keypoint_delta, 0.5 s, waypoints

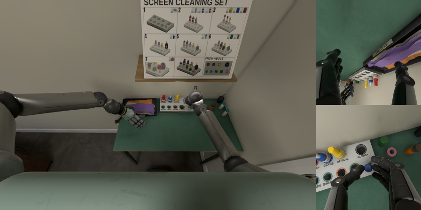R 245 671 503, 17 85 50, 97 -6 -23, 17, tips 0 -19 145, 23 15 146, 0 16 147, -23 16 146. L -149 690 390, 39 89 23, -52 1 85, 126, tips 0 75 145, 23 -74 147, 0 -74 147, -23 -74 147. Base. Head 0 54. Camera 784, 0 81 58, 100 0 0

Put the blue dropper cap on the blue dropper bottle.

R413492543483501493456503511t500504498i500499500m500496499r500500500 L500500500t500500500i500500500m500501500r500500500 B500500500
